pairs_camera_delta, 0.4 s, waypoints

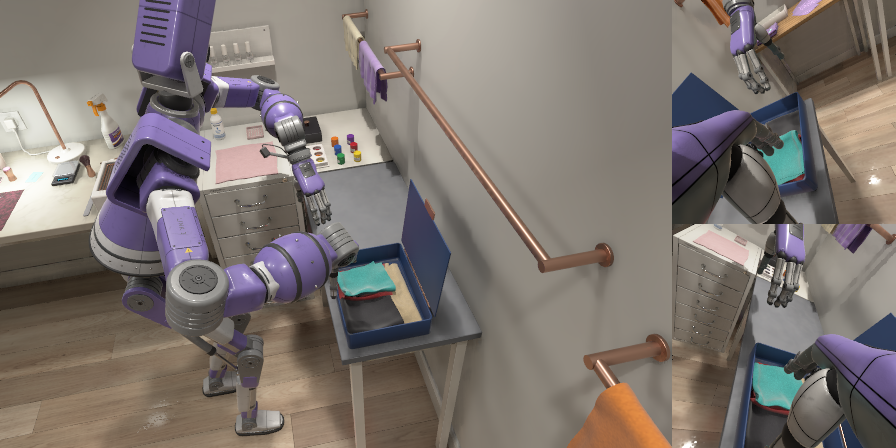R 6 121 1136, 1 76 65, 18 -64 75, 96, tips 15 -12 123, 21 105 125, 4 106 126, -13 107 122. L -74 -40 1338, 6 75 65, -50 -55 67, 96, tips 15 12 123, 21 -105 124, 4 -106 125, -12 -107 122. Base. Camera 1757, -6 -75 -65

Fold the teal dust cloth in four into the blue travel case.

R: position x=+1 y=+0 z=+0 thumb thumb_x=+0 thumb_y=+0 thumb_z=+0 index index_x=+0 index_y=+1 index_z=+0 middle middle_x=+0 middle_y=+0 middle_z=+0 ring ring_x=+0 ring_y=-1 ring_z=+0 | L: position x=+0 y=+0 z=+1 rotation rx=+0.0 ry=+0.0 rz=-0.1 thumb thumb_x=+0 thumb_y=+0 thumb_z=+0 index index_x=+0 index_y=+0 index_z=+0 middle middle_x=+0 middle_y=+0 middle_z=-1 ring ring_x=+0 ring_y=+0 ring_z=+0 | base forward=-86 left=+1 turn_left=-0.1
